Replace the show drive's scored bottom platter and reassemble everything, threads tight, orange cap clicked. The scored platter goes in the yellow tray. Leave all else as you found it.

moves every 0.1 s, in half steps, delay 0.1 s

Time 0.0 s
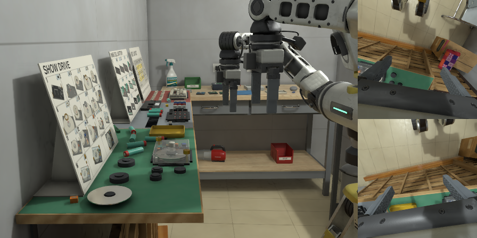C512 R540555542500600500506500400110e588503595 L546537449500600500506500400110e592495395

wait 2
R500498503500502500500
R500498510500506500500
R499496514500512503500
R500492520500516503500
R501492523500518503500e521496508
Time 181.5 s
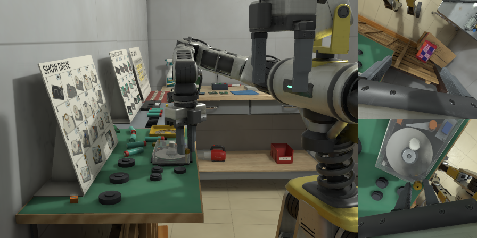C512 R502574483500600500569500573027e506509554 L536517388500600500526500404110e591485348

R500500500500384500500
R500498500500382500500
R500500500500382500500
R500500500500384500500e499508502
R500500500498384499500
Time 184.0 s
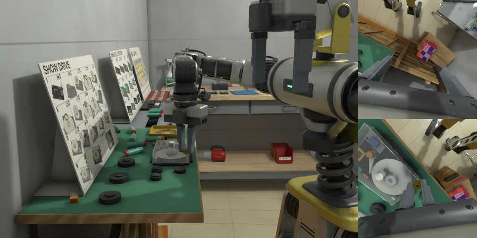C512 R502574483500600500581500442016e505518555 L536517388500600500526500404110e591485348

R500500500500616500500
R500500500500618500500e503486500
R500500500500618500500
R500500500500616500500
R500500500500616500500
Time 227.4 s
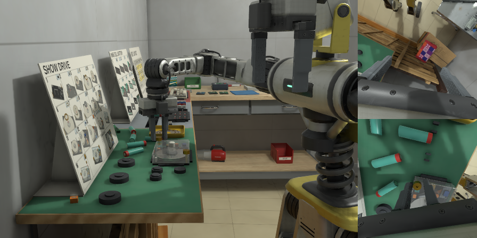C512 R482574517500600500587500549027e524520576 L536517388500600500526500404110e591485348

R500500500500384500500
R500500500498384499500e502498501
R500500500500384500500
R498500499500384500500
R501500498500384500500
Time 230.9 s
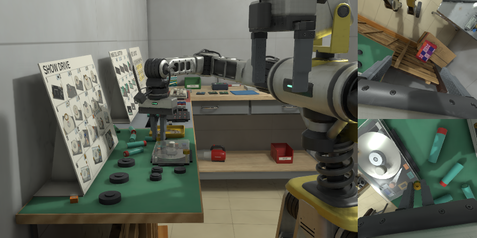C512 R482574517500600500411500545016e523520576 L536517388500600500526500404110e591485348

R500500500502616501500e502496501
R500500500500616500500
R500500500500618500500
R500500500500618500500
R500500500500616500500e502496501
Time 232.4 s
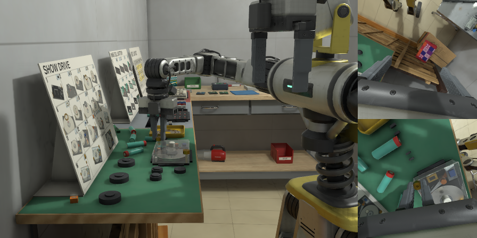C512 R482574517500600500596500471016e524520576 L536517388500600500526500404110e591485348

R500500500500452500511e502496501
R500500500500404500500
R500500500500388500500
R500500500500388500500
R500500500498386499500e502498501
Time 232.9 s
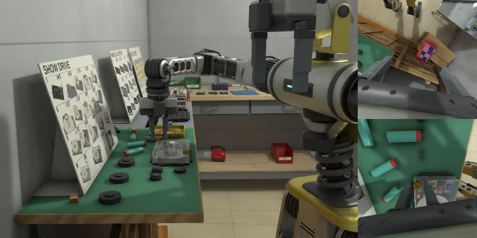C512 R482574517500600500596500528027e524520576 L536517388500600500526500404110e591485348

R500500500498386499500
R500500500500388500500
R500500500500388500500
R500500500500386500500
R500500500500386500500e500496500
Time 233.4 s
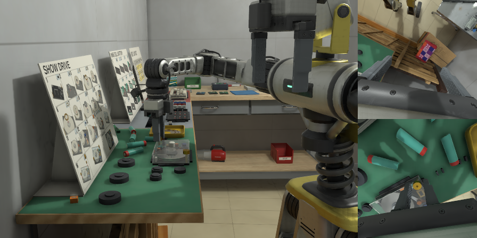C512 R482574517501600500521500598027e523520576 L536517388500600500526500404110e591485348

R500500500500386500500
R500500500499388502500
R500500500498388499500
R500500500498386499500
R500500500500386500500e502498501
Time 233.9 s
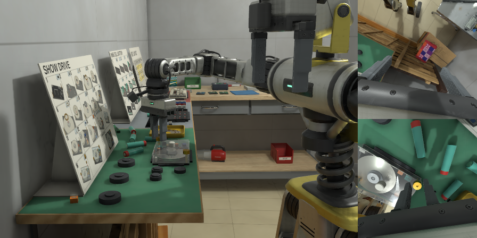C512 R482574517500600500424500564027e523521576 L536517388500600500526500404110e591485348

R500500500500388500500
R500500500500388500500
R500502500500386500500
R500500500498386499500e502496501
R500500500498386499500
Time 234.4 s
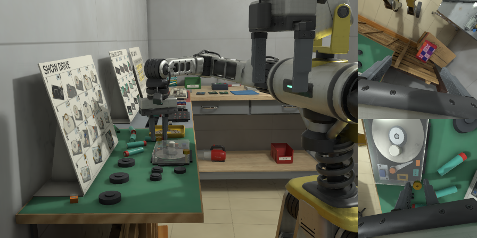C512 R482574517500600500407500462027e523521576 L536517388500600500526500404110e591485348

R500498500500388500500
R500500500500402500482
R500500500500480500500
R500500500500564500500
R500500500500600500500e502496501
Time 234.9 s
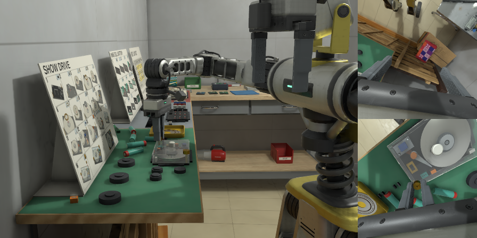C512 R482574517500600500460500408016e523521576 L536517388500600500526500404110e591485348

R500500500500608500500
R500500500502608501500
R500500500500608500500
R500500500500606500500e502496501
R500500500500606500500
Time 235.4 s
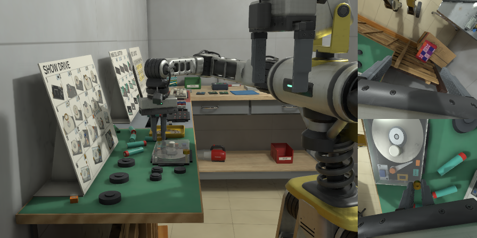C512 R482574517500600500401500484016e523521576 L536517388500600500526500404110e591485348

R500500500500608500500
R500500500500608500500
R500500500500606500500e498494496
R500500500500600500500
R500500500500562500500
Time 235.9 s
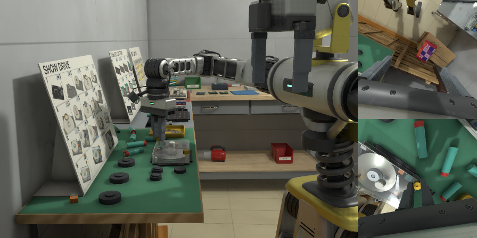C512 R482574517500600500434500575016e524520576 L536517388500600500526500404110e591485348

R500500500500522500500
hold
hold
R500500500501536498500
R500500500501572498500
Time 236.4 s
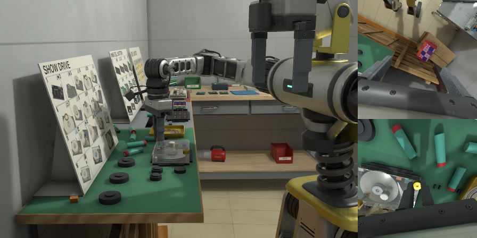C512 R482574517500600500458500591016e524520576 L536517388500600500526500404110e591485348

R500500500502584501500
R500500500502586501500
R500500500500586500500e502496501
R500500500500586500500
R500500500500588500500
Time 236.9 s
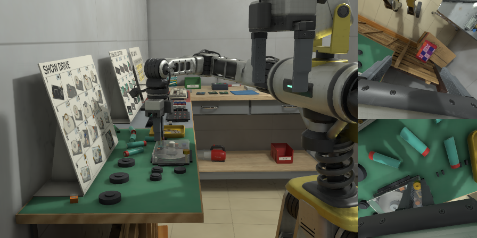C512 R482574517500600500532500595016e524520576 L536517388500600500526500403110e591485348

R500500500500584500500
R500500500500564500500
R500500500500470500500
R500500500500446500500
hold
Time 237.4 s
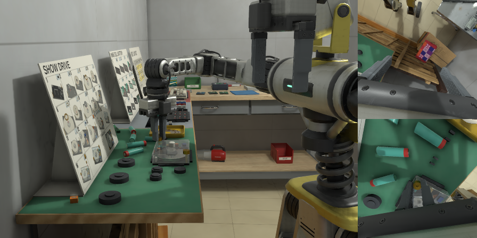C512 R482574517500600500568500573016e524521576 L536517388500600500526500404110e591485348

hold
hold
R500500500500520500500
R500500500500540500500
R500500500500548500500
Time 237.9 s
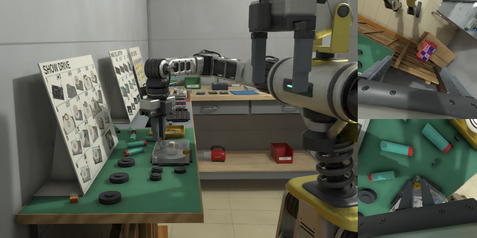C512 R482574517500600500569500572016e524521576 L536517388500600500526500404110e591485348

R500500500500548500500
R500500500500548500500
R500500500500546500500e502494501
R500500500500528500500
hold
